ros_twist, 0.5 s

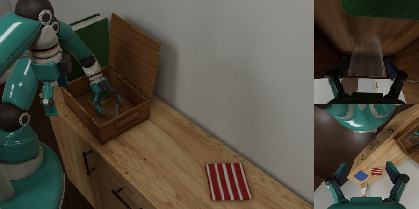R 303 24 527, 0 0 -100, 0 100 0, 96. L 329 489 67, 42 -46 -78, 74 67 0, 94. Camera 560 -564 1059, -1 74 -68, 100 3 1

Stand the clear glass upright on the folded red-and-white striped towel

right_twist: {linear: {x: 0.000, y: 0.000, z: 0.000}, angular: {x: 0.00, y: 0.00, z: 0.00}}
right_gripper: {position: 0.096}
left_twist: {linear: {x: 0.000, y: -0.001, z: 0.000}, angular: {x: 0.00, y: 0.01, z: 0.00}}
left_gripper: {position: 0.062}
